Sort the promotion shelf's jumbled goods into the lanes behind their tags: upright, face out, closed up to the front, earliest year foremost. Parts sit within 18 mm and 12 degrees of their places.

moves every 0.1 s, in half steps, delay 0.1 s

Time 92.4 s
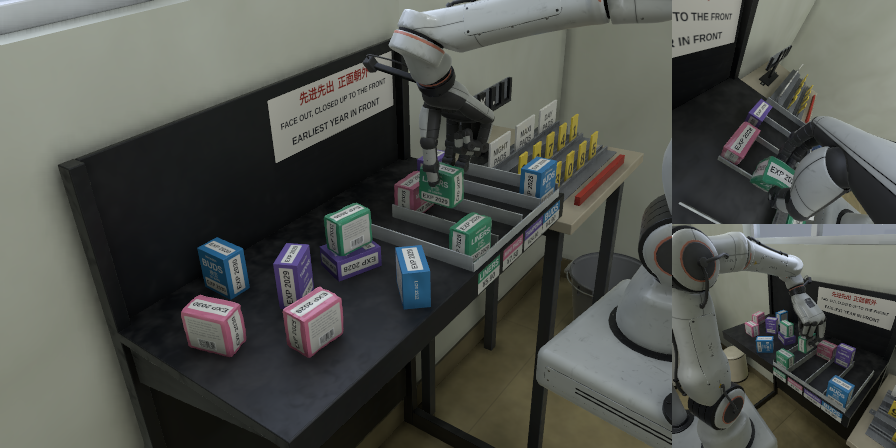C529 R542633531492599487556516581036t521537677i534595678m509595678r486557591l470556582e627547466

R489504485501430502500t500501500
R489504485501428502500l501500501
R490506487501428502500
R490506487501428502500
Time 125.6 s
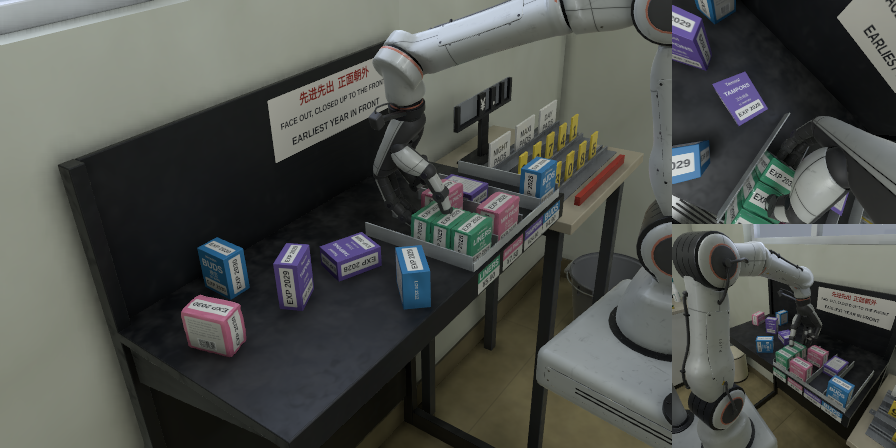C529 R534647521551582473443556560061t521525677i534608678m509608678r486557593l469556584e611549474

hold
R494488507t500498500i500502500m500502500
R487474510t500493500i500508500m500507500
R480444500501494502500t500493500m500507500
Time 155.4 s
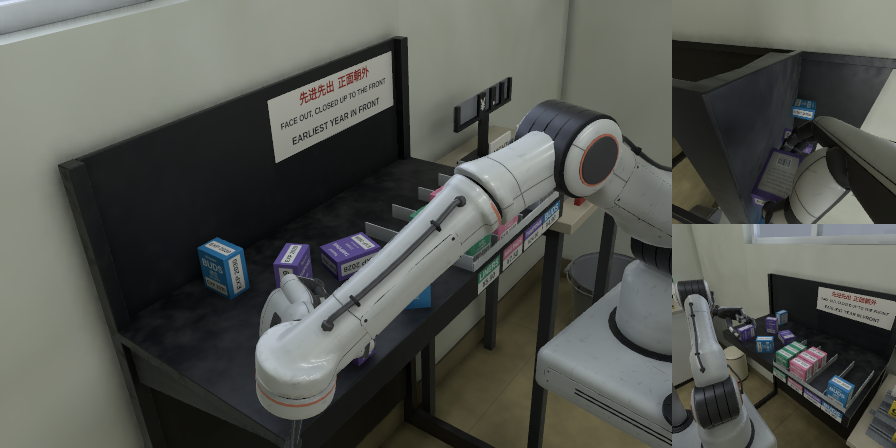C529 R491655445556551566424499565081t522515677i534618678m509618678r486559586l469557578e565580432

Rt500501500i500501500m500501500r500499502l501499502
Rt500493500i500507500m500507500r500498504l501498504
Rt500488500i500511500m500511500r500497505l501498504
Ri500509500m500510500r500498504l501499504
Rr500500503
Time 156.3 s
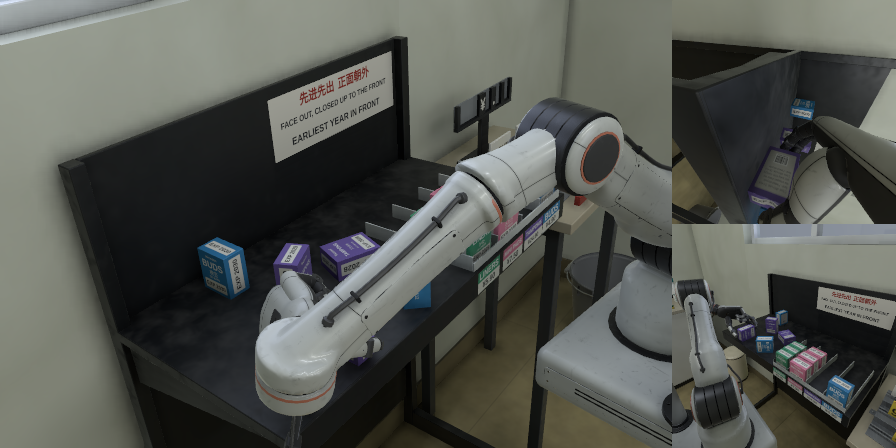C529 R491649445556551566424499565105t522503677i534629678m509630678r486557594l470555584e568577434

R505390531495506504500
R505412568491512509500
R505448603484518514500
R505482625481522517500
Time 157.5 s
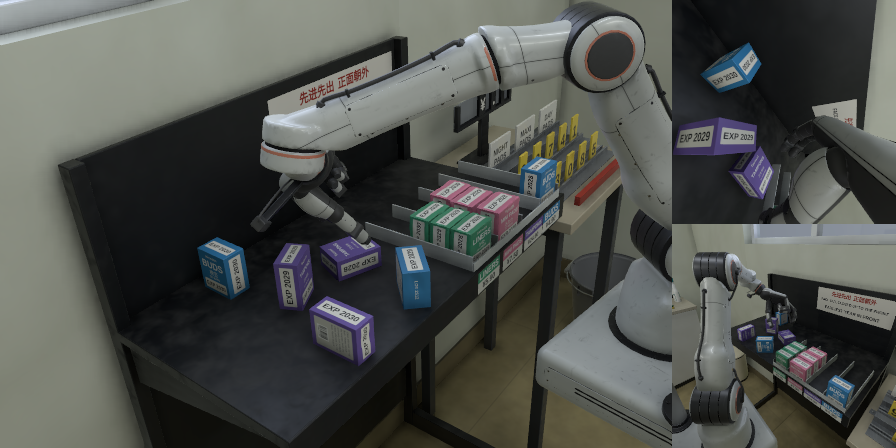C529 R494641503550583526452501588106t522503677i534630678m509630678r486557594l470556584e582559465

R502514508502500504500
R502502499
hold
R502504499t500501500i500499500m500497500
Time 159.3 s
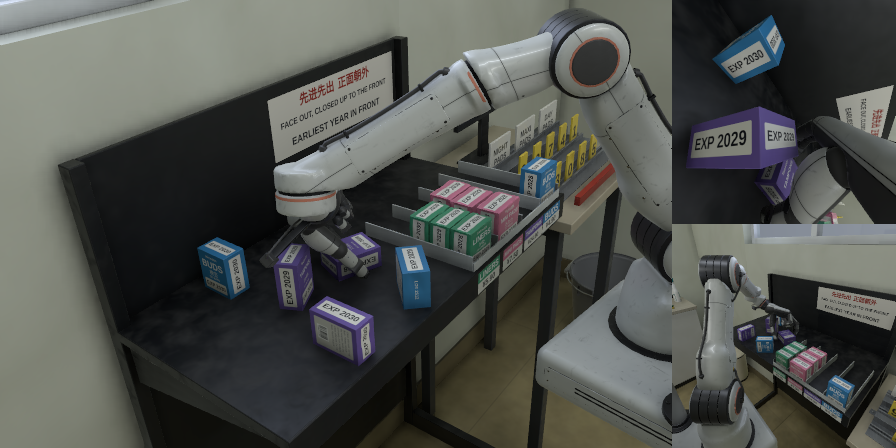C529 R494658504547584526452499588090t522511677i534622678m509622678r486557593l470556584e578561465

Ri500501500
hold
Rt500504500i500494500m500494500
Rt500510499i500488500m500488500
Rt500510499i500488500m500488500
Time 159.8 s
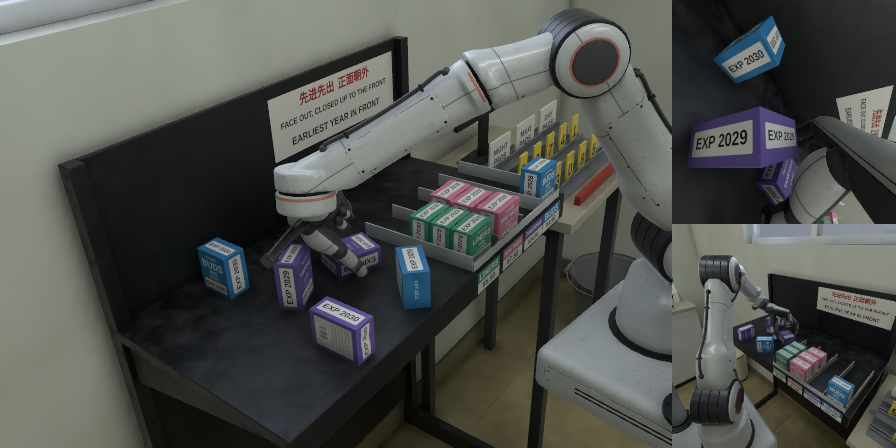C529 R494658504547584526452499588081t522515677i534616678m509617678r486557594l469556585e578561465

Rt500510500i500489500m500489500
Rt500509500i500495500m500495500
Rt500503500i500496500m500496500
Rt500503500
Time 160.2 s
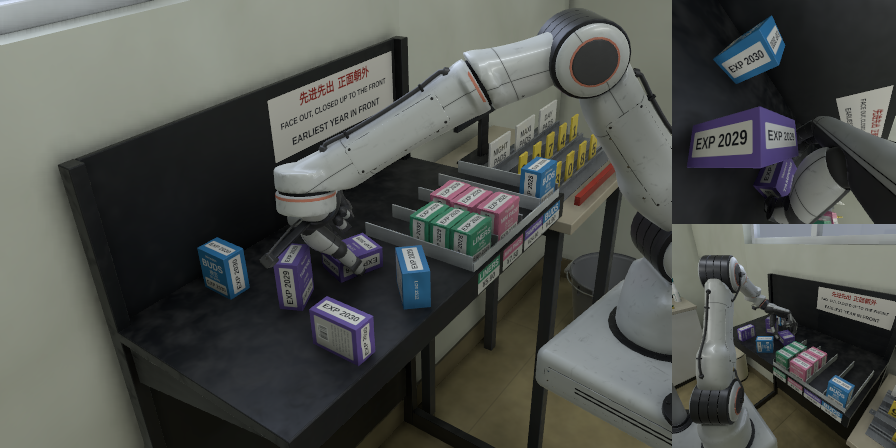C529 R494658504547584526452499588063t522524677i534608678m509608678r486557594l469556585e578561465

Rt500499500i500499500m500499500
R503498501t500505500i499497500m500498500r500500499l501500499
Rt500509499i499495499m500496499r500500496l501500496
Rt500511499i499494499m500495499
Rt500511499i500494499m500494499r500500496l501501496
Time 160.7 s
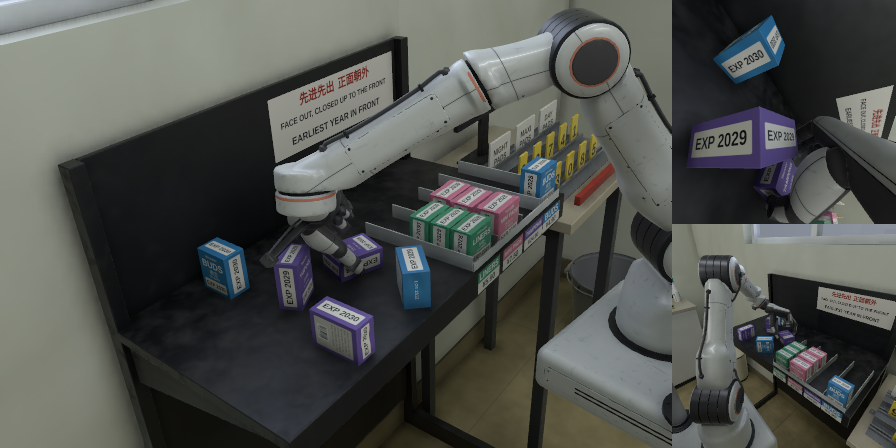C529 R494658504547584526452499588058t521526676i533605678m509606678r486557590l470556581e578561465

R501476506497500503500r500500496l501501496
R498438519493498510500r500500496
R495424542481494522500t500506499r500501496l500501497
R490444569467488535500t500504500r499501496l500501497
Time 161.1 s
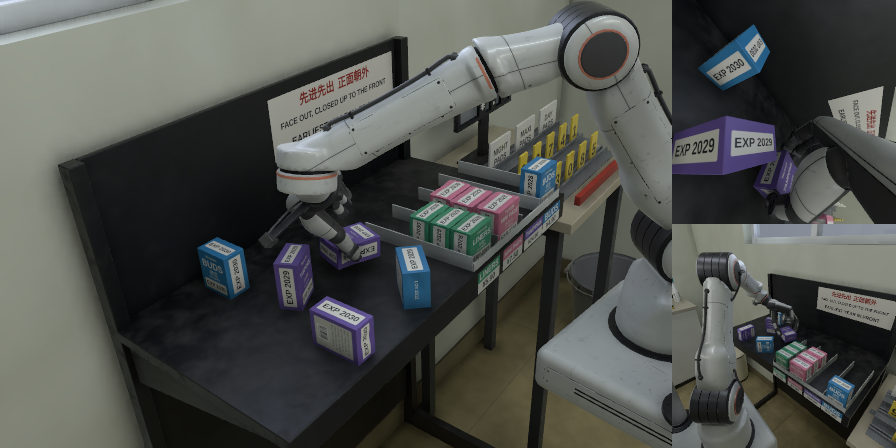C529 R492648508540589522450501587055t521528677i534604678m509604678r487557585l470557577e585557467

R489466582463486543500t500502500i500497500m500498500r499502498
R490480570462486546500i500498500r499502500l500500501
R492492554463486545500t500503500r500501503l500499503
R496496539468488541500r500500504l501499504
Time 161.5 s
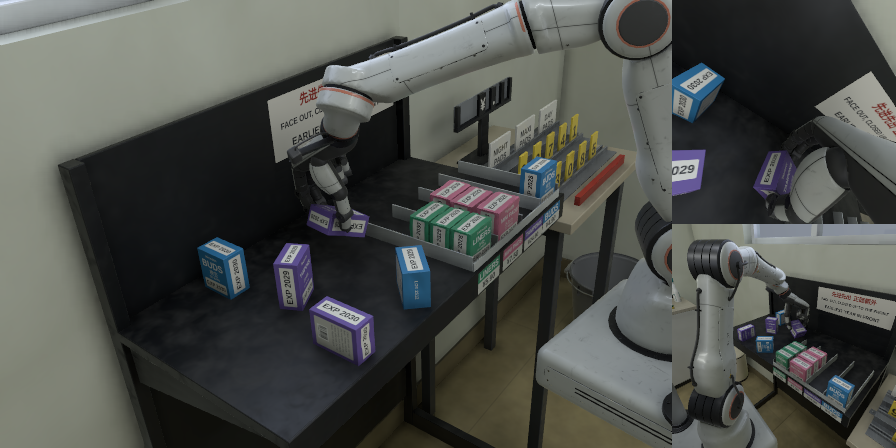C529 R488645521511599497440509579057t521526677i534604678m509605678r486559585l469558577e601551473

R500496524472490539500t500502500r500499504l501499503
R501498513475492536500r500499503l501499503
R503500507477494532500r500499503
R505500502480496529500m500499500l500500502
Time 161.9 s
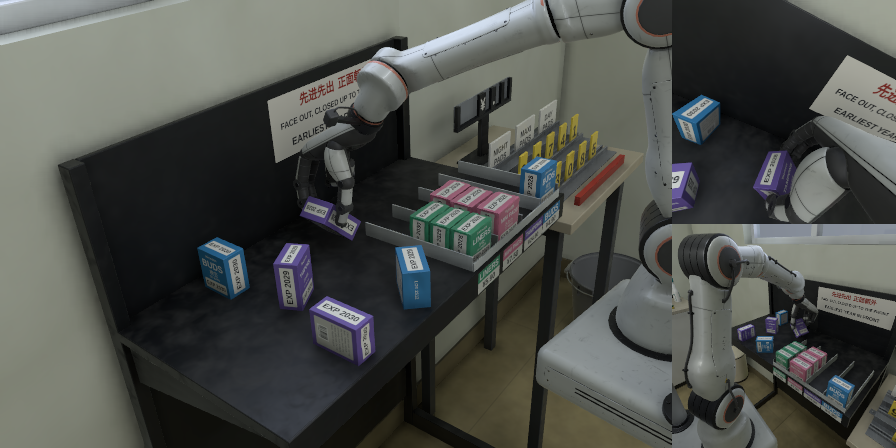C529 R486645523487597477432508573057t521525677i534603678m509604678r486557590l470556581e609549475

R507500497481496526500r500500502
R506502495482498524500l500500501
R505504496482498524500
R506504493482498524500
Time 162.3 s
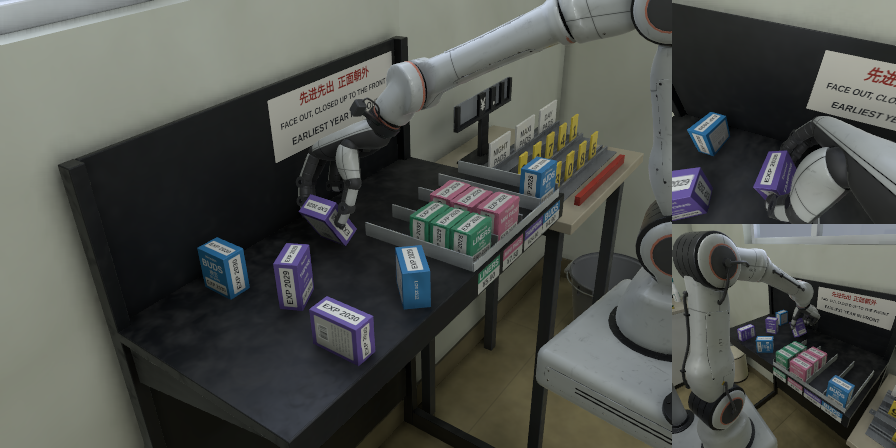C529 R485645521469588463429505570057t521525677i534603678m509605678r486557591l469556582e612549475

R506502493481496522500r500500501l501500501
R506504493480496523500
R506504493477496526500
R504506489473496528500
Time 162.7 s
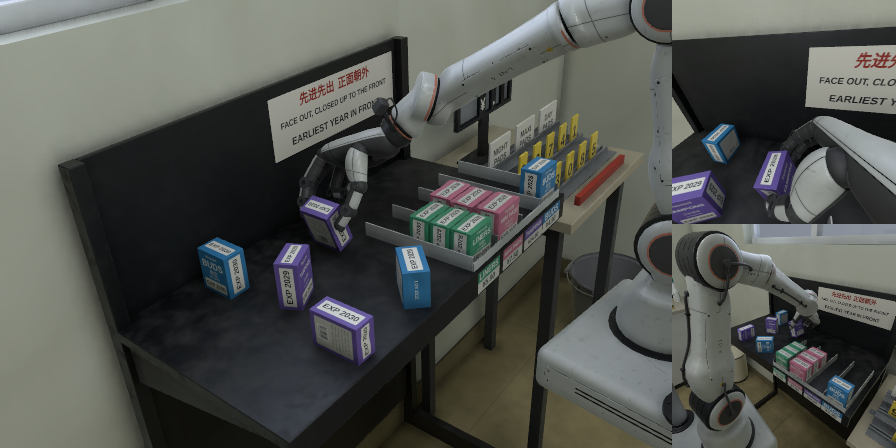C529 R485645519458577451426503568057t521525677i534603678m509605678r486557592l470556583e612549477

R503508488468496532500
R503508488467496535500
R502504495478498523500
hold
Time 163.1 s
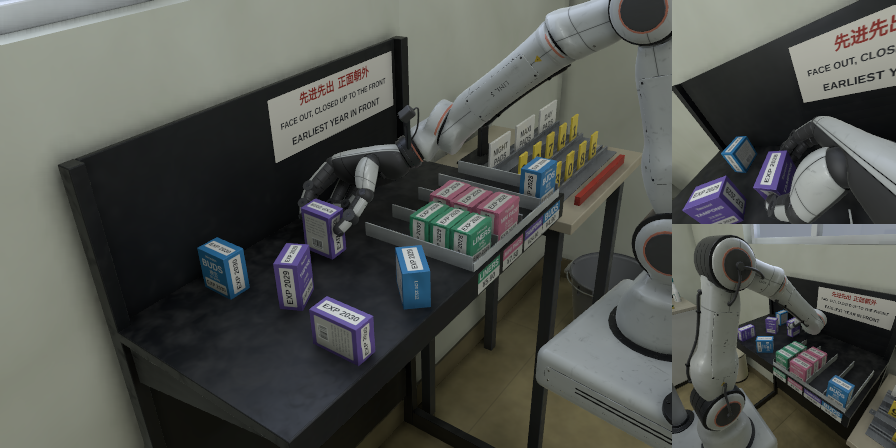C529 R485645517446555437424500565057t521525677i534603678m509605678r486557592l470556583e607551483

hold
R504498498
hold
hold
R499506498499502498500
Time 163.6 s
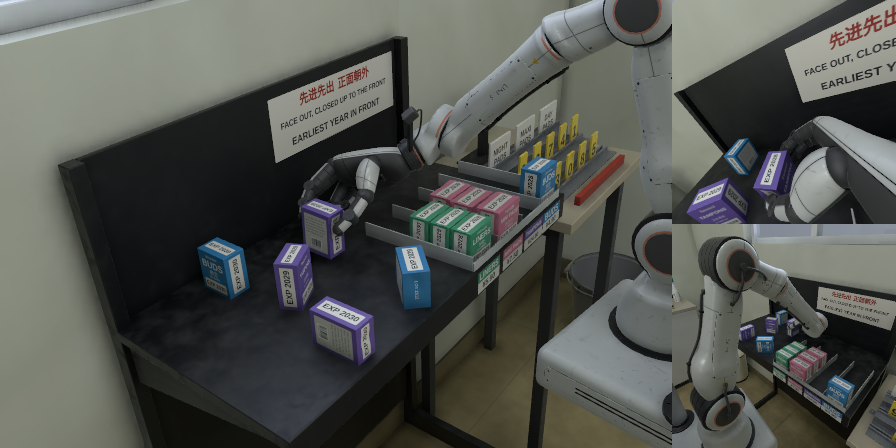C529 R485645517445555436424501565057t521525677i534603678m509605678r486557592l470556583e607551483

R494516496498504495500
R492520497498504495500
R497516499
R502508499
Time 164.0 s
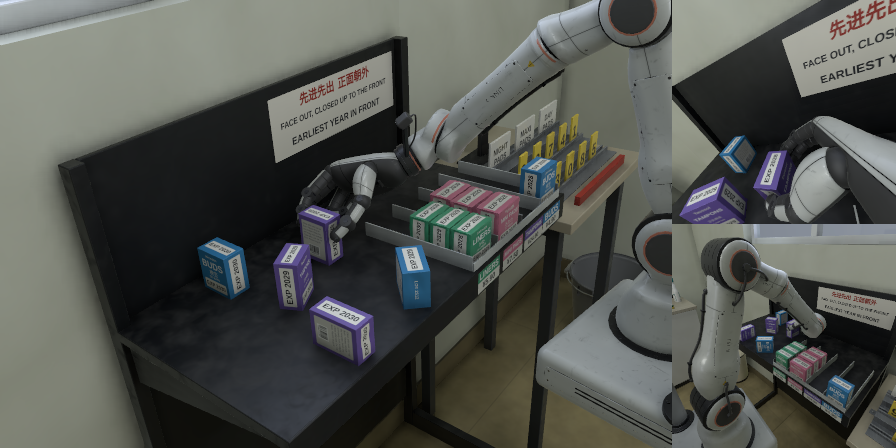C529 R483649516446555437426504567057t521525677i534603678m509605678r486557592l470556583e605551484

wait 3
Rt500502499i500499500
Rt500499499i500503500m500503499
Rt500493500i500510500m500509500r500500501l500499501
Rt500490500i500513500m500512500r500500502
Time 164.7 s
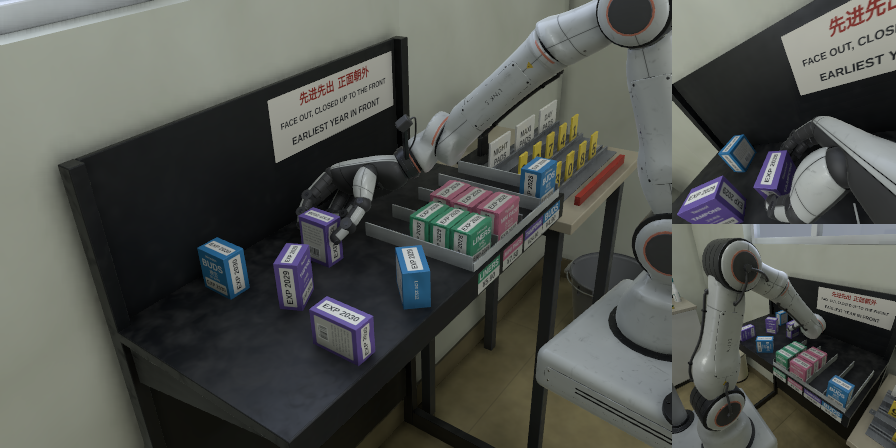C529 R483649516446555437426504567060t521524676i534606678m509607678r486557592l470556583e605551484

Ri500510500l500500501
Rm500505500
hold
hold
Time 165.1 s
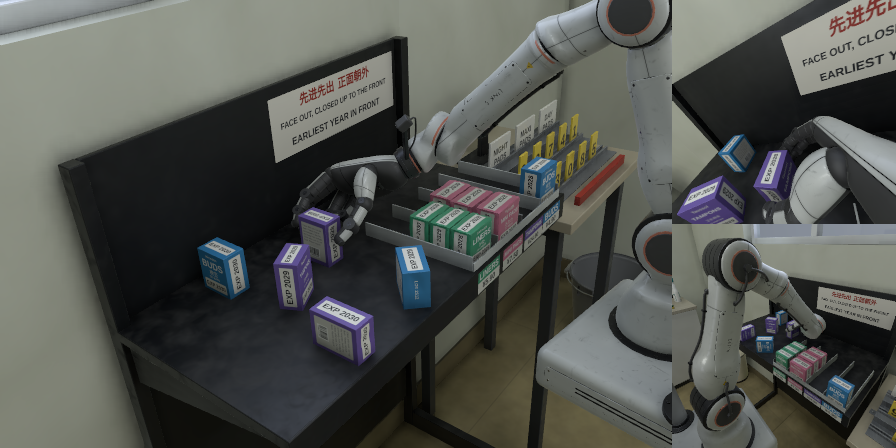C529 R483649516446555437426504567081t521515677i534617678m509618678r486557594l470556585e605551484

R502488499
R505448496
R508410494503504497500
R507400492507514492500
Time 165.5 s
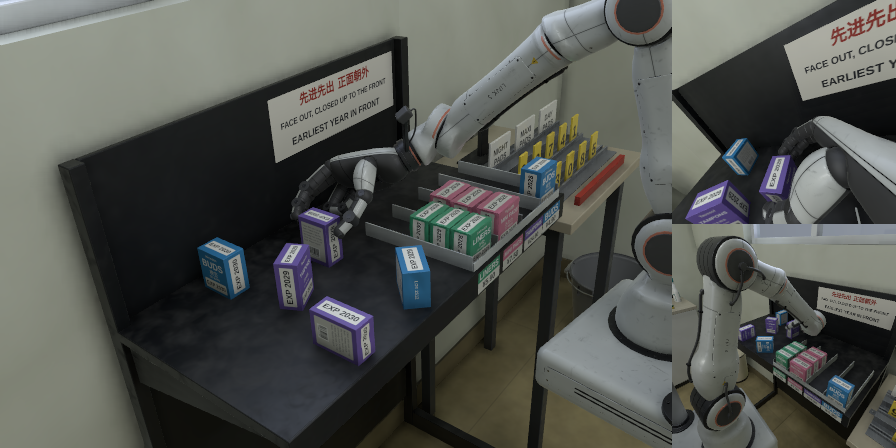C529 R484639516445556438427504568081t521515677i534617678m509618678r486557594l470556585e611549479

R505412491509522487500
R503438492511524486500
R502464495511524486500
R500484496508522488500
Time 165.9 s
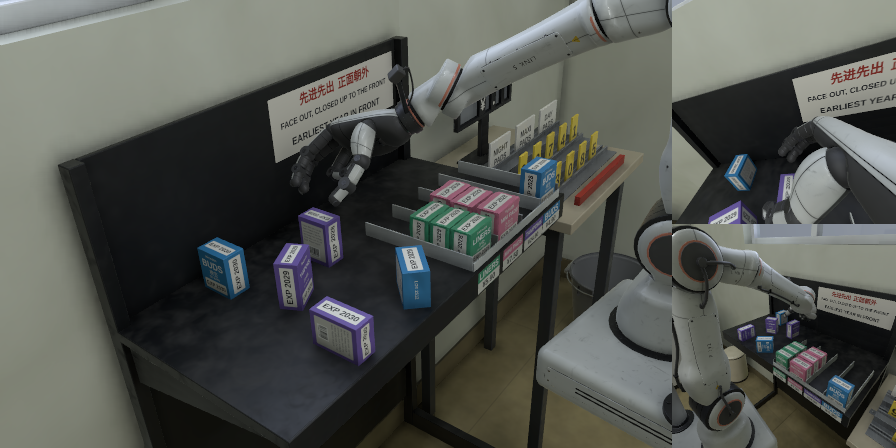C529 R484627515442566452440505580081t521515677i534618678m509618678r486557594l470556585e623547468

R500492496506518489500
R500496496504516489500
R501498497505514491500
R501498497503514492500
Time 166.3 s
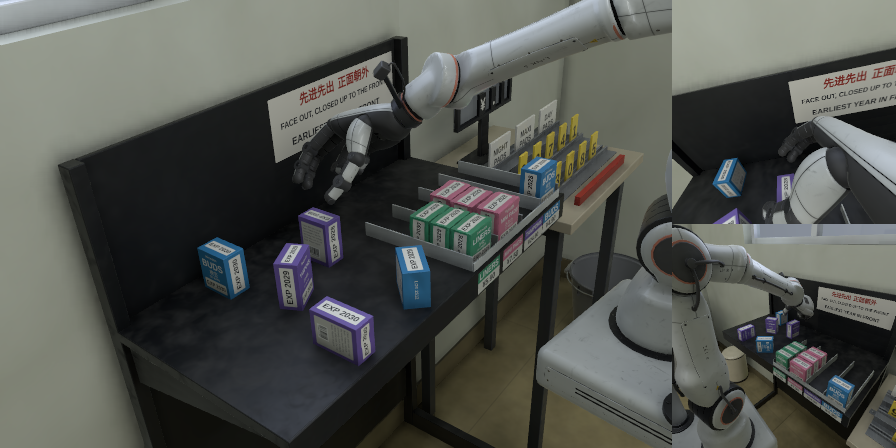C529 R484626515442572462451506587081t521515677i534618678m509618678r486557594l470556585e627547466

R500500496503514492500
R500500496503514492500
R501500497504514489500
R499500498503516488500
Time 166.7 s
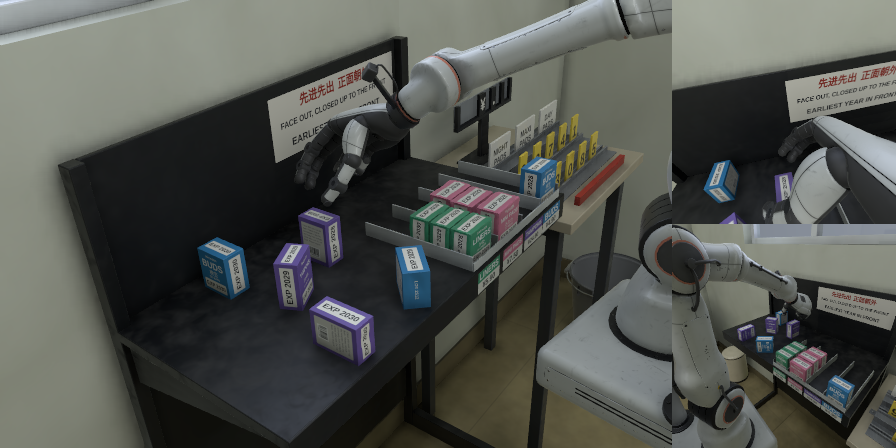C529 R484627514443577470461507592081t521515677i534618678m509618678r486557594l470556585e628547466

R499502498502520486500
R498502496501524484500
R500502496502528481500
R498502496502534475500
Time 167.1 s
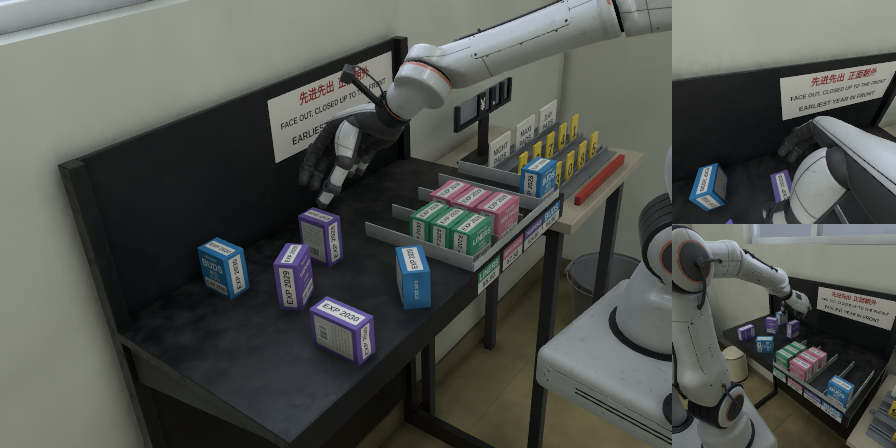C529 R484627514448583481479509597081t521515677i534618678m509618678r486557594l470556585e624547467

R497504497499542470500
R494506496497548469500
R494508496493550466500
R495510498491550465500
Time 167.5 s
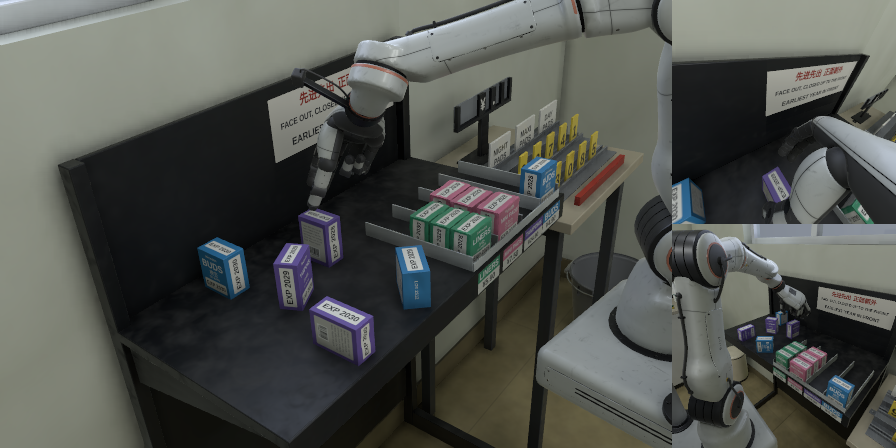C529 R484628515464593495516511598081t521515677i534618678m509618678r486557594l470556585e607549469

R497510497485550467500
R497512499483550468500
R498512501480546472500
R497512499478544475500
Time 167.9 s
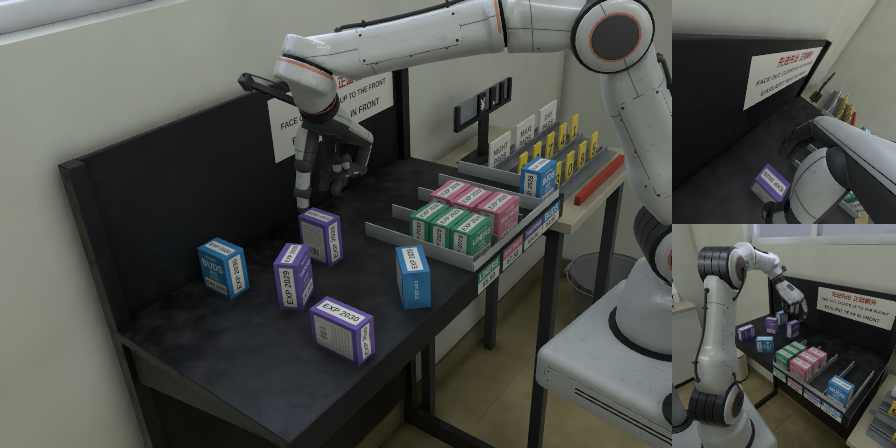C529 R483630514484599495553513584081t521515677i534618678m509618678r486557594l470556585e583558473

R500508500484532483500
hold
R504502498497502497500
hold
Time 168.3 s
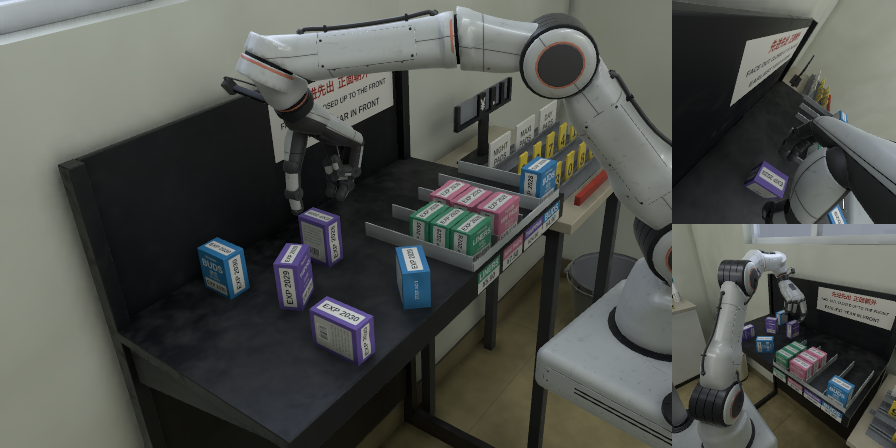C529 R483631514490599490566514574081t521515677i534618678m509618678r486557594l470556585e574564476

hold
hold
hold
R501532502498498501500t500505500i500496500m500496500
R501562502t500507500i500495500m500495500
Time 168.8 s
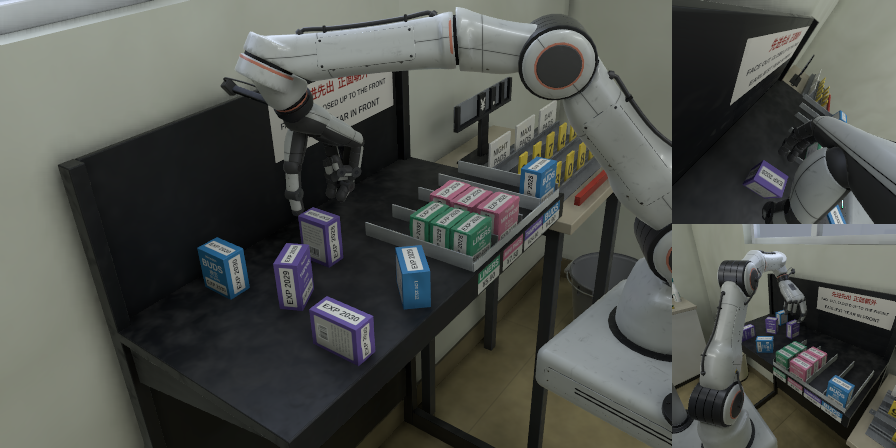C529 R483632514490599489565514574081t521515677i534617678m509618678r486557594l470556585e573564476

R501564502498498501500i500495500m500495500
R503542501t500501500i500499500m500499500
R504518500t500504500i499497500m500497499r500500498l500500498
R504504500t500499500i500499500m500499500r499500500l501500500
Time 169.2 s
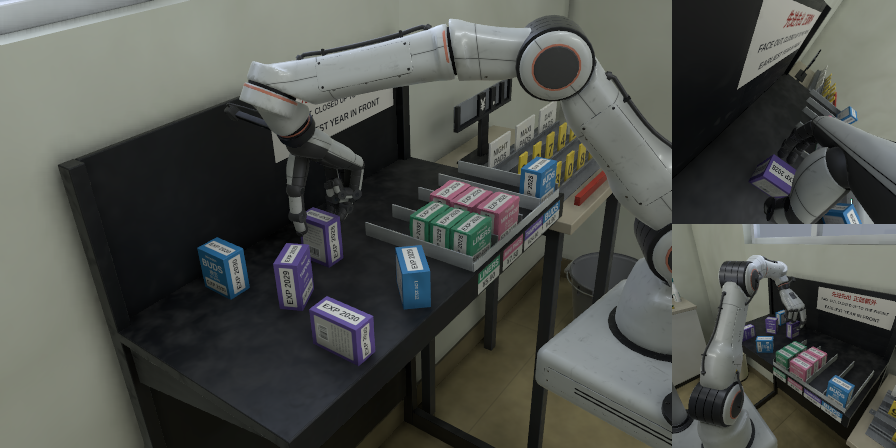C529 R483645514491599488564515575070t521521677i534613678m509613678r486557594l470556585e573565476

Rt500504500i500497500m500497500r500500499l501500499
Rt500499500i500499500m500499500r500500501l500500501
Rt501500500
Rt500499500l500500501
Rt500506500i500494500m500494500
Rt500511500i500488500m500489500
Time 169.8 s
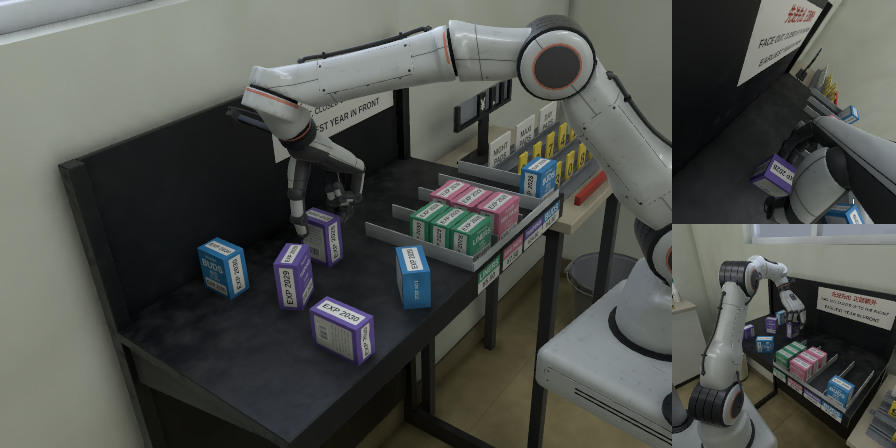C529 R483645514490599488565515575066t521523677i534610678m509610678r486557594l469556585e573565476

Rt500512500i500488500m500488500
Rt500510500i500494500m500490500
Rt500503500i500495500m500495500
Rt500503500m500497500
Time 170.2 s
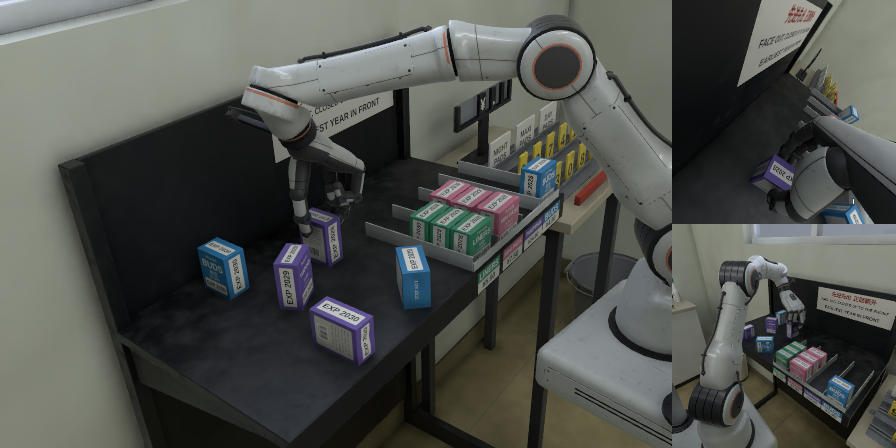C529 R483645514490599488565515575041t522535677i534598678m509597678r486557594l470556585e573565476

Rt500501499i500498499m500498499
R502498499t500507499i500496499m500496499r500500498l501500498
Rt501511498i499495499m500494499r500500496l501500496
Rt501512498i499494499m500494499r500500496
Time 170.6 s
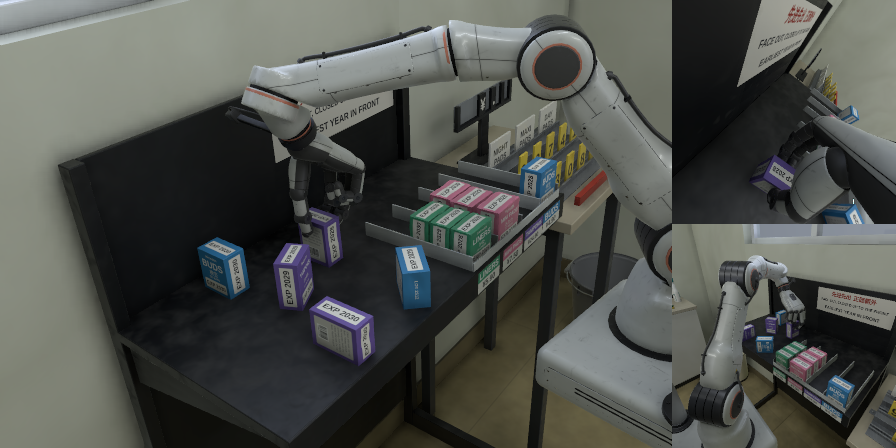C529 R483645514490599488565515575038t521536677i534595678m509595678r486557593l470556584e573565476

R507476501501502502500r500500496l501501496
R510438502501504502500t500509498i500494499m500495498r500500496l501501496
R531410506500512500500r500500496
R561406514500526500500t500507499i499496499r500501496l500501497
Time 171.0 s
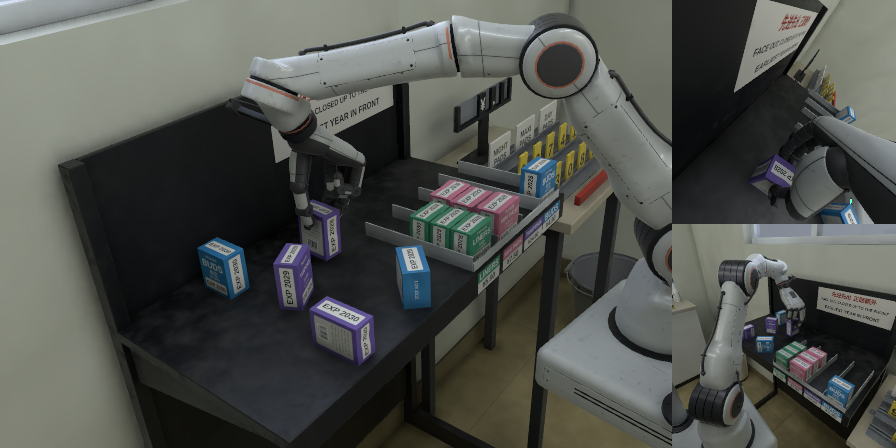C529 R484636515489599489566515573032t521540676i534593678m509593678r486557587l470557578e576563476

R591422522500540500500t501505499r500501496l500501497
R615452526497548499500t501504499m499497499r499501496l500501497
R628478530497554499500t501503500i500498500r499501498l500501498
R633486532499558498500t500503500r499502499l500501500
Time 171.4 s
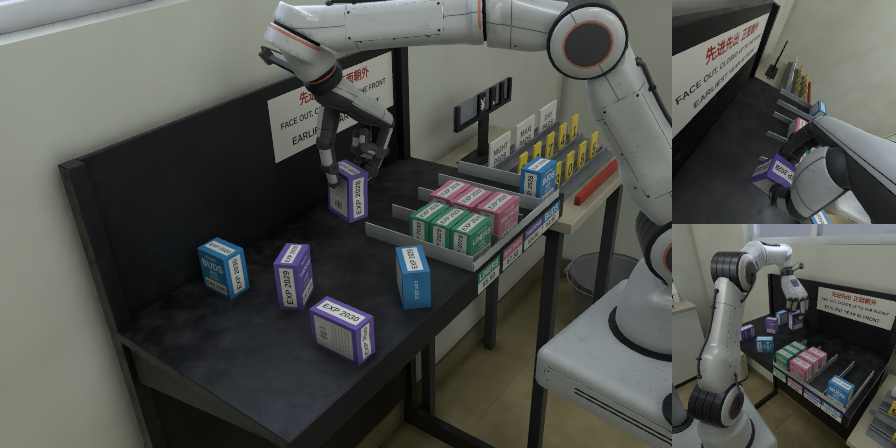C529 R504623520485599492585517550032t521540676i533593678m509593678r486558582l470558574e590555477

R634488529498558496500t500503500r500501501l500500501
R634488529498560496500t500502500m500498500r500501502l501499502
R633488532498558496500r500500503l501499503
R633488532498558495500r500499504l501499504
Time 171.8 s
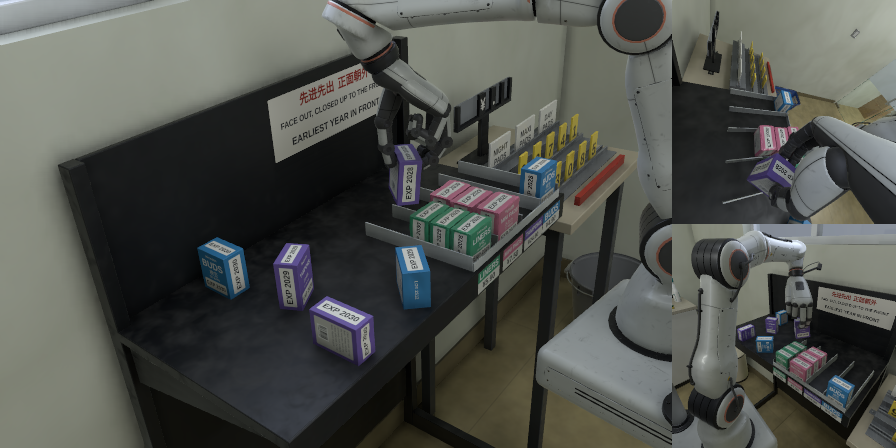C529 R531620527482598499598518509033t521539677i534593678m508592678r486559584l469558576e607550476

R632490530498558495500r500499504
R632490530499558494500t501502500r500499503l500499503
R632490530500558496500r500499503
R630492531498558496500l501499502
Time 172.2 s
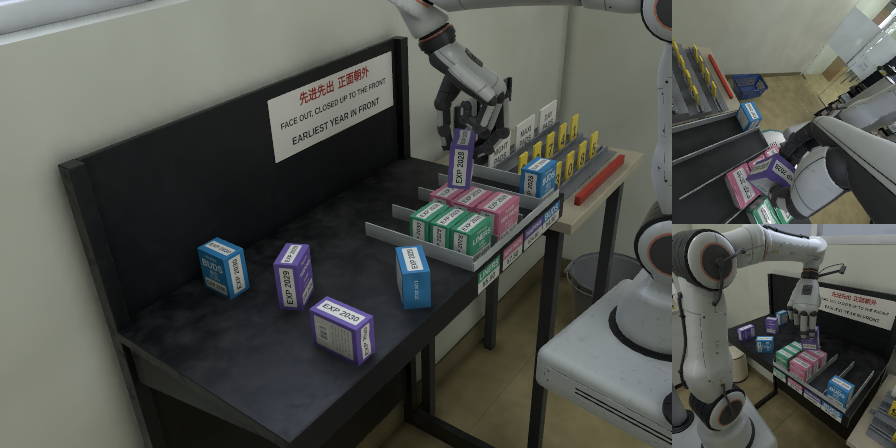C529 R559618534483598505593517468033t521539677i534593678m508592678r486558589l469556580e619548472

R618508527498554496500r500500502
R593534521498542496500l501500502
R561540514500528496500r500500501
R528522505r500500501
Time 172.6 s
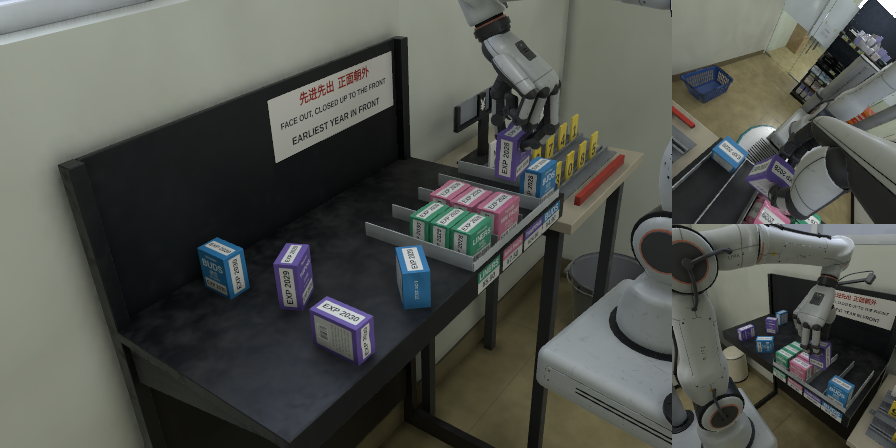C529 R581621540486599510576517438033t521538677i534593678m508592678r486558591l470556582e624547468

hold
R500498500499500498500
R501500502499500498500
hold
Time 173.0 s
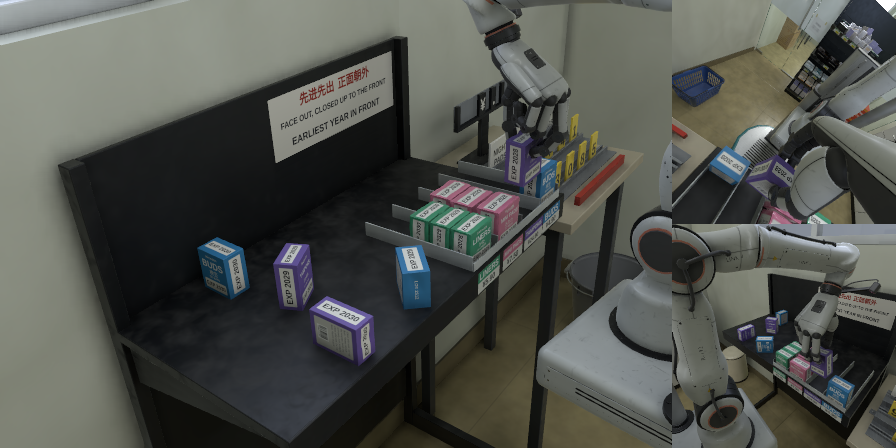C529 R583623540488599510575516435033t521538677i534593678m508592678r486558592l470556583e624547468

Rr500500501
hold
R502508504492498502500
R502524510481492506500
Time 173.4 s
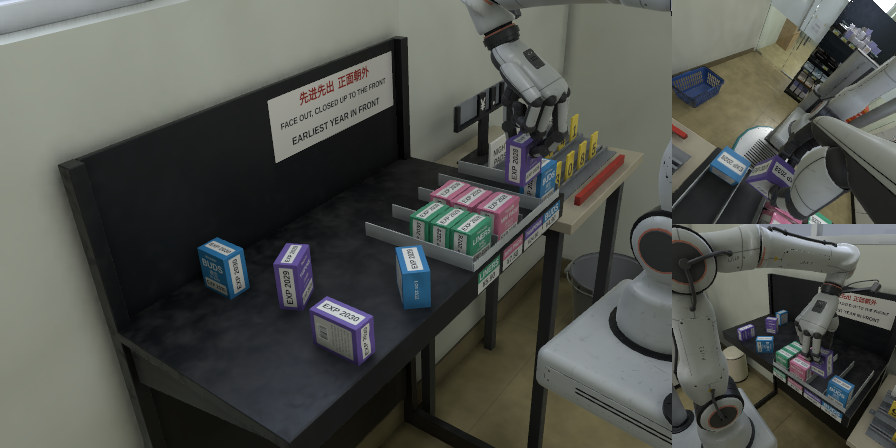C529 R583624540488599508575514436033t521538677i534593678m508592678r486557592l470556583e623547470

R501544513479490507500
R502560508
R500566500
R501564497
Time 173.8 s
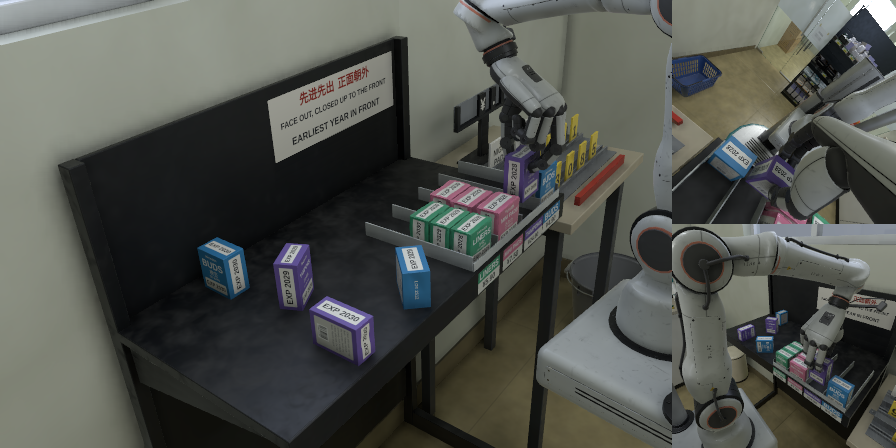C529 R583636541485599497578510438033t521538677i534593678m508592678r486557592l470556583e620548475

R502552499
R502536499
R502518499
R502506499
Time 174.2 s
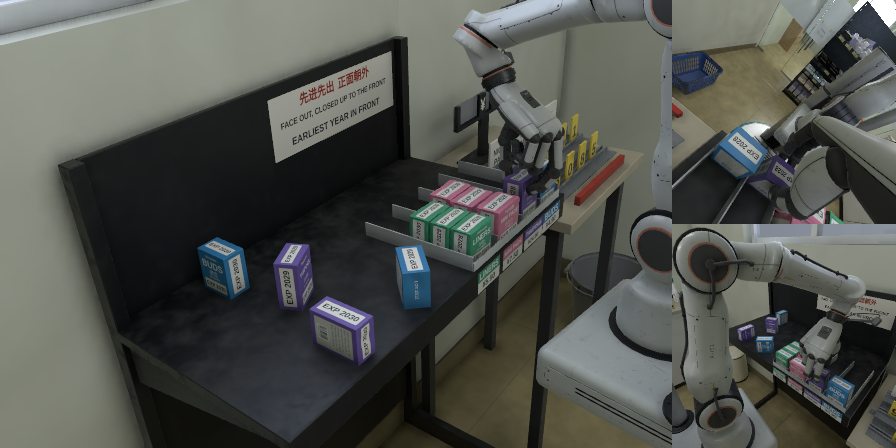C529 R583644541485599498577511438033t521538677i534593678m508592678r486557592l470556583e619548477

R502500499
hold
hold
Rt500500499i500499500m501500500l500500501
Rt500496500i500504500m501506500
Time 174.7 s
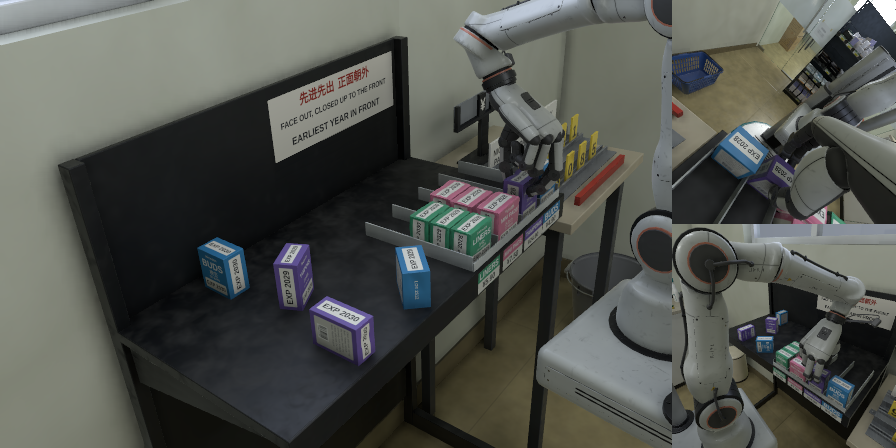C529 R583645541484599498577511438033t521538677i534593678m509592678r486557592l470556583e619548477

Rt500491500i500510500m500511500r500500501
Rt500490500i500512500m500512500l500499501
Ri500508500
Rm500503500
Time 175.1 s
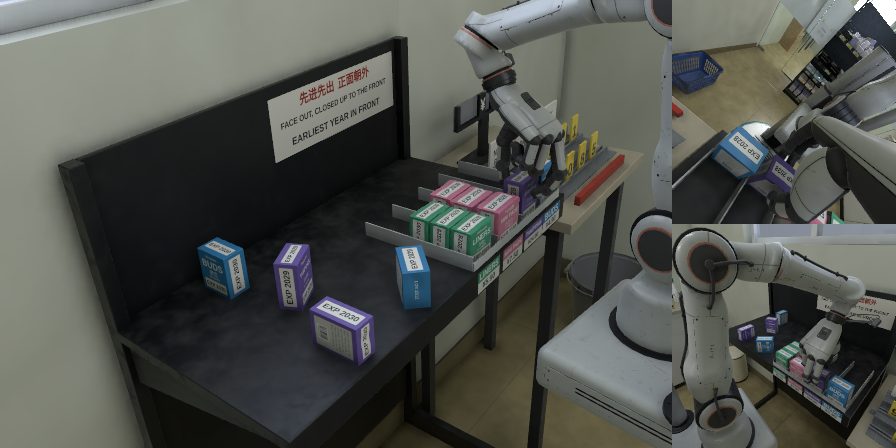C529 R583645541484599498577511438055t521528677i534605678m509605678r486557593l470555585e619548477

hold
hold
R499476503500498500500
R494432507500494500500
R486406517500478500500
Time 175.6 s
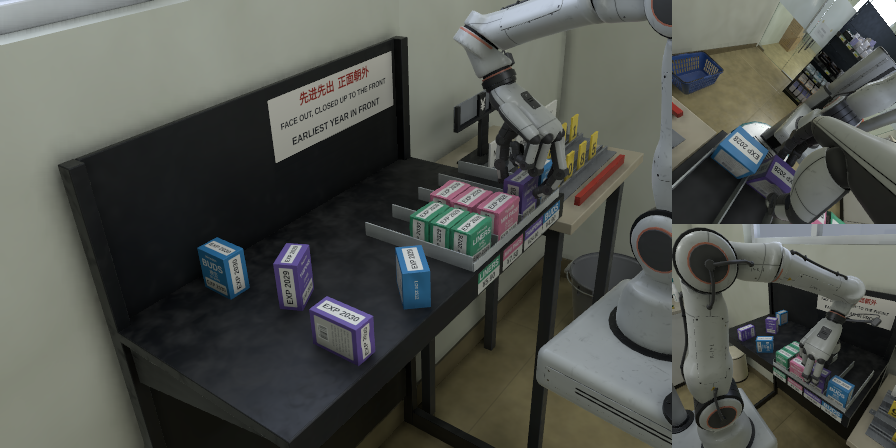C529 R583641542484599498578511439057t521528677i534606678m509605678r486557593l469555585e619548476

R475410531502454499500
R464438543503436497500
R460472547505428496500
R458492548505424498500
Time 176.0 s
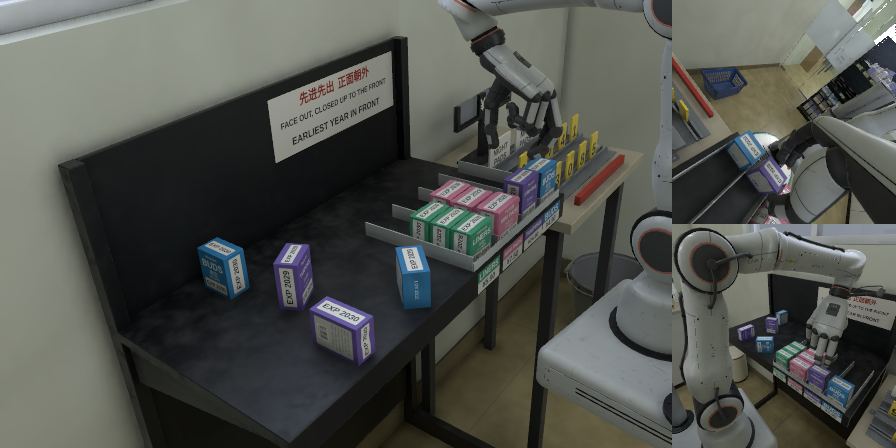C529 R577625549487599494595511471057t521528677i534606678m509605678r486557593l469555585e616548478

R460498547506424499500
R461498549507422501500
R461498549508422503500
R460498547508424503500
